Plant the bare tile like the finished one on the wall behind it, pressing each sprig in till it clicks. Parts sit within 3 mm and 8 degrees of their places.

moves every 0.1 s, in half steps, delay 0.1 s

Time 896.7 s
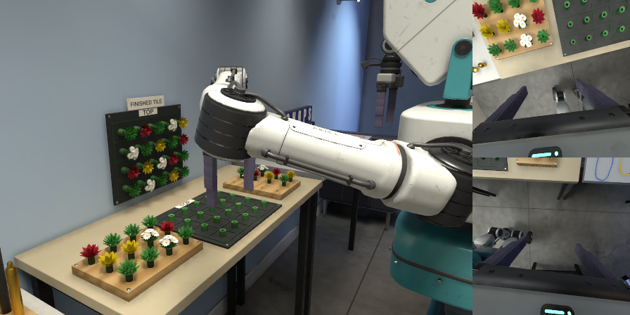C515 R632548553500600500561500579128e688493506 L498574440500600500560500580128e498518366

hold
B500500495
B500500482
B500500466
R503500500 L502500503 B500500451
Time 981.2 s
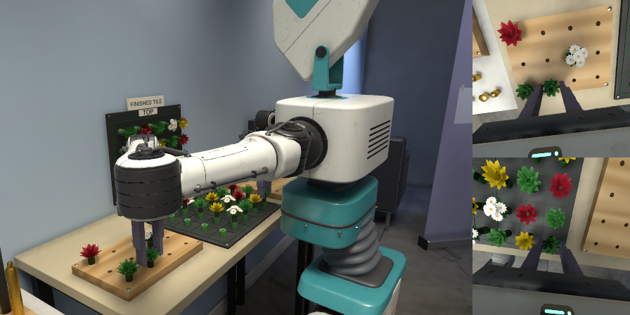C515 R525609536500600500552500585042e580548588 L449610433500600500552500585043e470538361

R498496501500500500507 L500502500500500500497
hold
L500502500500500500497
R498496501501500502507
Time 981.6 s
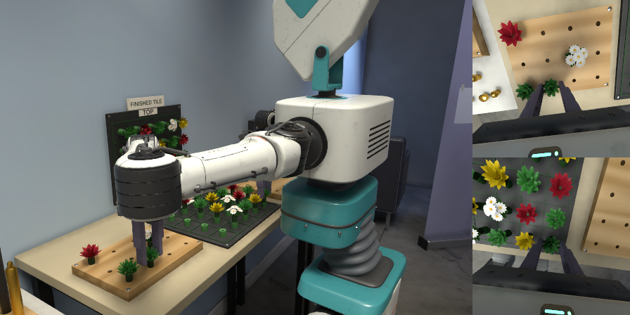C515 R525609536500600499552500585044e580548588 L449610433500600500553500585040e470538361

L500502500500500500497
R498496501500500500507
L500502500500500500497
hold
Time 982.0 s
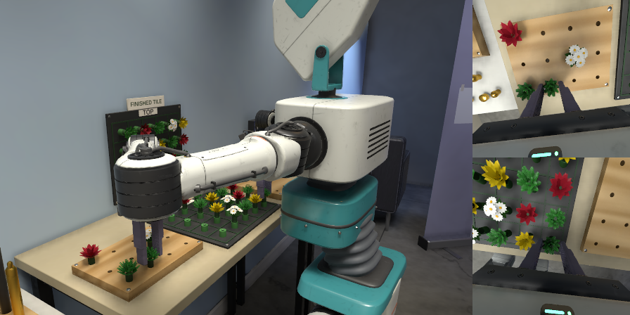C515 R525609536500600500552500585045e580548588 L449610433500600500553500585039e470538361

L500502500500500500497
R498496501501500502510
R498496501501500502507
L500502500500500500497
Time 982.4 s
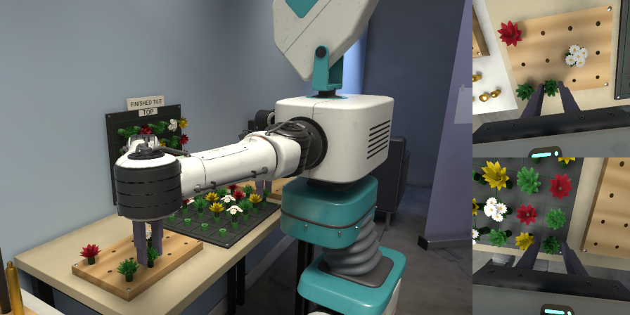C515 R525609536499600500552500585055e580547588 L449610433499600500553500585038e470538361

hold
R502490499 L500490500
R500472500 L500470500
R501454502 L500452500
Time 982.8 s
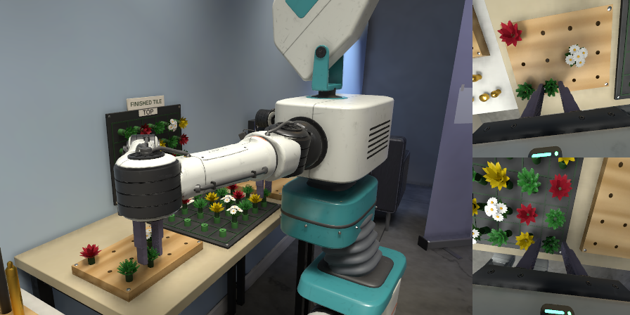C515 R525608536499600500552500585052e580547588 L449610433499600500553500585037e470538361

R502446506 L500444500
R503442510 L500446520
R502442516e507464502 L498452554e460470547
R503444525 L499464583
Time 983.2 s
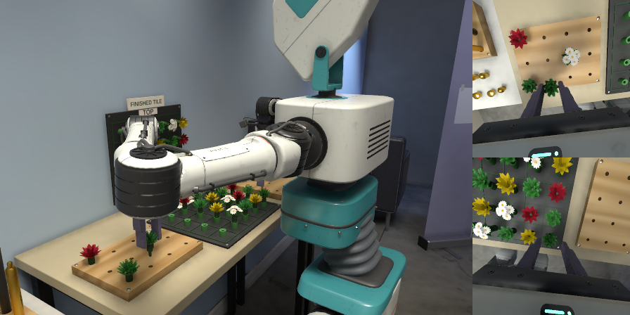C515 R526596537499600500552500585052e580542588 L449598435499600500553500585037e469537362

R505446531 L499478596
R507450537e524470502 L501492602
R507456542e535462504 L499498603
R510464550e536470501 L499500603502500499500
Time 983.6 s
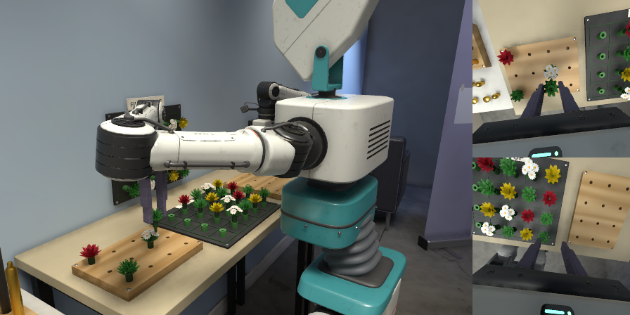C515 R527584544499600500552500585052e584535589 L449593454500600499553501585037e457529380

R510474557 L499500603
R510486560 L499500603
R511496562 L500500604
R511500562 L501502602
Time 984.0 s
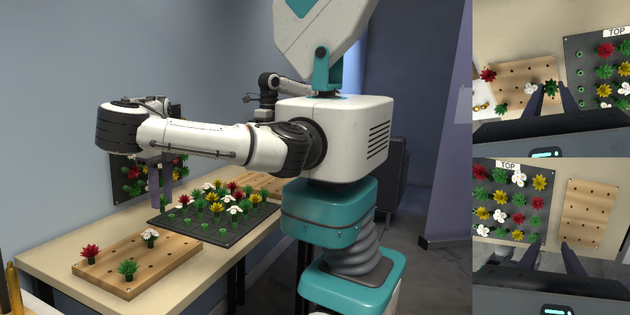C515 R528579554499600500552501585052e593531590 L449593474500600499553500585037e449525402

R511500562 L501502602
R511502562 L499510593e504494589
R512506563 L498522578
R509510548 L498526554
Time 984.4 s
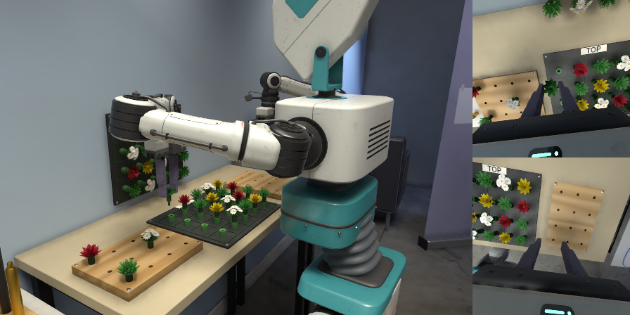C515 R531578569499600499552501585052e600533590 L449594499501600499553500585037e449524424

R504514522 L498524524
R500514503 L498516504
hold
hold
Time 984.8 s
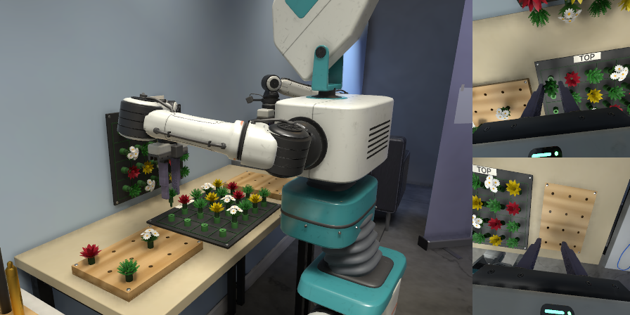C515 R532581576499600500552501585052e603535590 L449598506500600500553500585037e449526431

hold
L499518498
L499534498
R500500500 L499538498
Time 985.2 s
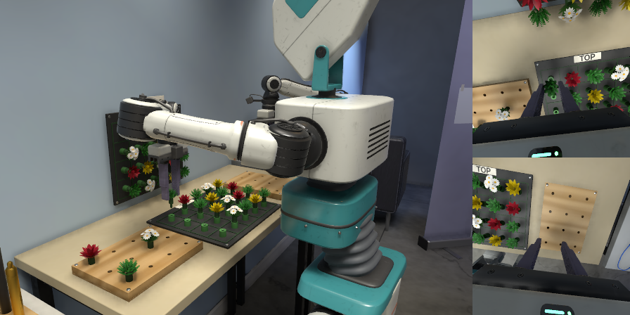C515 R532581575499600500552500585052e603535590 L449600506500600500553500585037e449527431

L498532501
L500534500
L500532500
L500520500
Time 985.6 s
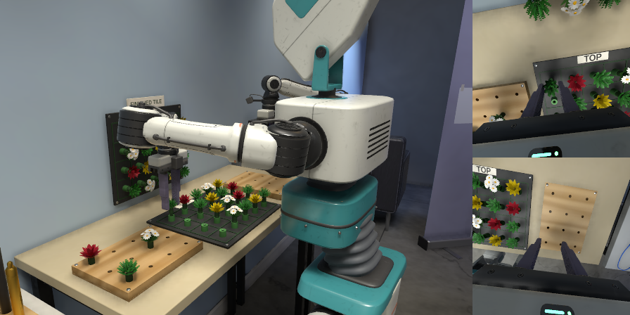C515 R532581575499600500552500585052e603535590 L448608506500600500553500585037e449531431

hold
L500504500
L500498500500500500497
L500496500
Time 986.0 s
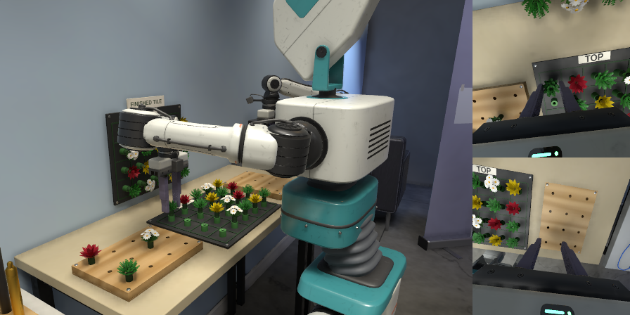C515 R532581575499600500552500585052e603535590 L448609506500600500553500585041e449531431

hold
L500496500500500500507
hold
L500496500500500500507
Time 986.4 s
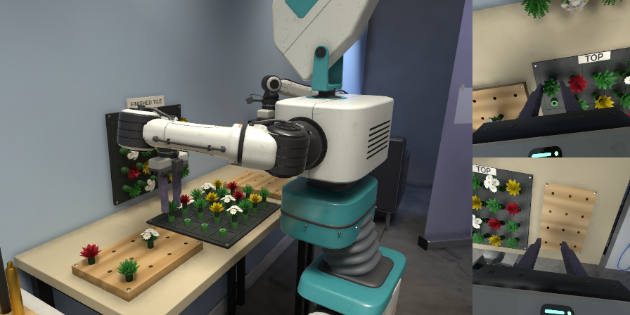C515 R532581575499600500552500585052e603535590 L448609506500600500553500585045e448531431

hold
hold
L500496500500500500510
L500496500500500500508
hold
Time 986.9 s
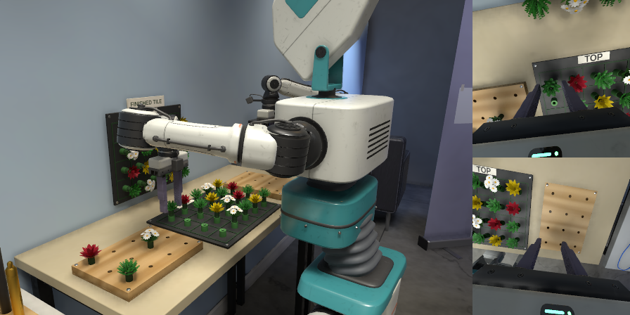C515 R532581575499600500552500585052e603535590 L448609506500600500553500585055e448531431

hold
L500490500
L500470500
L500454500e503472498
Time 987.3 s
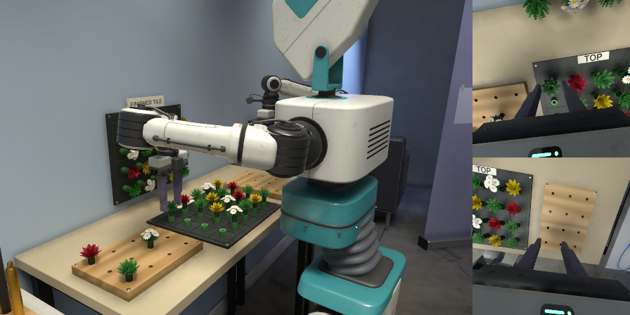C515 R532581575499600500552500585052e603535590 L448607506500600500553500585053e449531431

L499446498
L500434497
L499416496
L497418480
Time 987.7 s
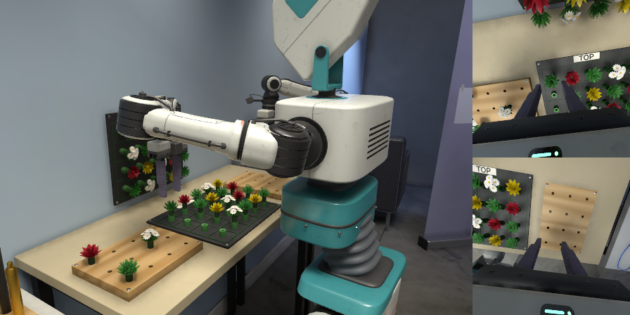C515 R532581575499600500552500585052e603535590 L448596505500600500553500585053e449525430

L495438454
L494464428
L491484407e498492414
L491496397
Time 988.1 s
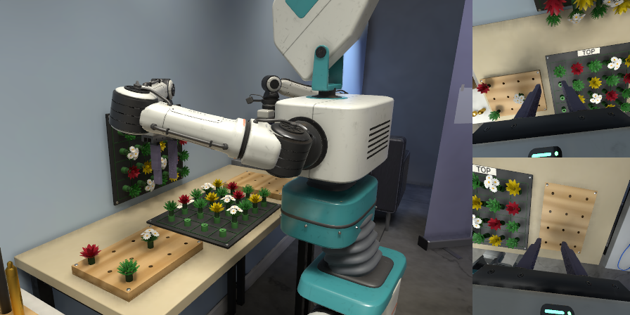C515 R532581575499600500552500585052e603535590 L447582496500600501553500585053e449520421

L490500396
L490502396
L491502397
L491516407
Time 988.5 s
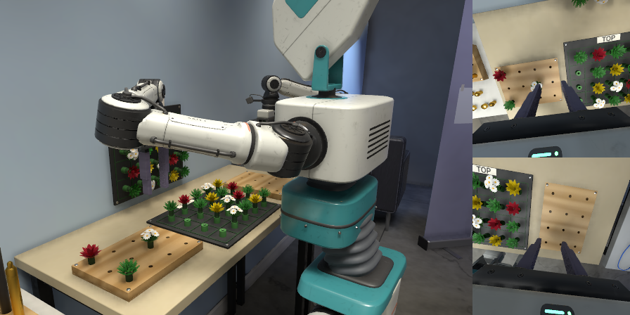C515 R532581575499600500552501585052e603535590 L445582471500600501553499585053e451522398

L491544424
L495566449
L498574474e509518476
L500562490e502512493
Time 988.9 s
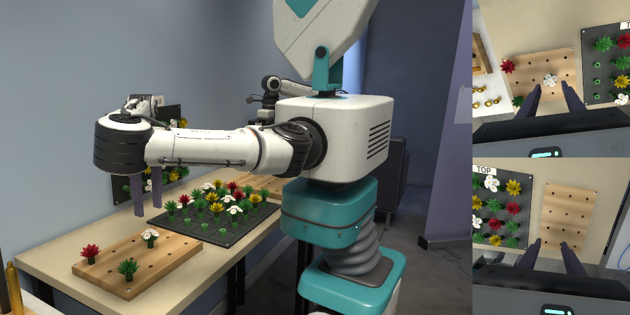C515 R532581575499600500552500585052e603535590 L444590457500600501553499585053e455529383

L500538500
L500520500
hold
hold
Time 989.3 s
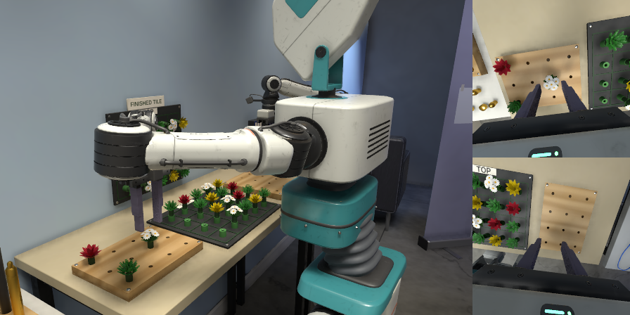C515 R532581575499600500552500585052e603535590 L443600456500600500553500585053e456531381

hold
L501520502500500500497
L500542500
L500546500
L500538500
